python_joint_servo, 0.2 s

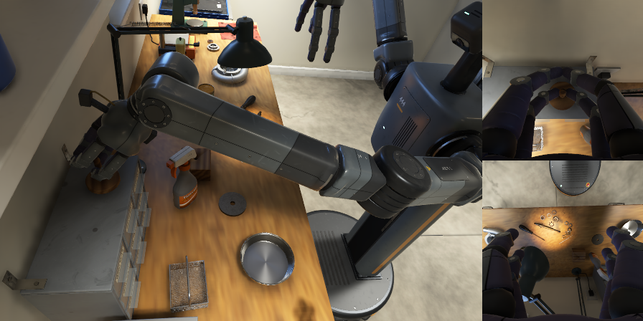R joints -11 138 46 98 -38 104 130, 426 -155 436, 0 0 -100, 0 100 0, 151, tips 22 -87 176, 22 87 176, -22 87 176, -22 -87 176. L joints 107 23 -90 33 -94 66 -79, 961 223 325, 67 -1 -75, -2 -100 0, 0, tips 22 8 175, 22 -9 175, -22 -14 176, -22 15 176. Torso joints 599. Camera 738 664 811, -14 -67 -73, -99 8 11
right.servo_j([-0.198, 2.407, 0.810, 1.711, -0.660, 1.807, 2.273])
right.gripper.move(0.151)
right.move_thumb(0.022, -0.087, 0.176)
right.move_index(0.022, 0.087, 0.176)
right.move_middle(-0.022, 0.087, 0.176)
right.move_ring(-0.022, -0.087, 0.176)
left.servo_j([1.870, 0.394, -1.573, 0.581, -1.644, 1.146, -1.383])
left.gripper.move(0.000)
left.move_thumb(0.022, 0.008, 0.175)
left.move_index(0.022, -0.009, 0.175)
left.move_middle(-0.022, -0.014, 0.176)
left.move_ring(-0.022, 0.015, 0.176)
torso.move(0.599)

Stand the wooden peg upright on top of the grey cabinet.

left.servo_j([1.862, 0.406, -1.576, 0.601, -1.647, 1.138, -1.374])
left.move_thumb(0.022, 0.005, 0.174)
left.move_index(0.022, -0.005, 0.174)
left.move_middle(-0.022, -0.007, 0.174)
left.move_ring(-0.022, 0.008, 0.174)
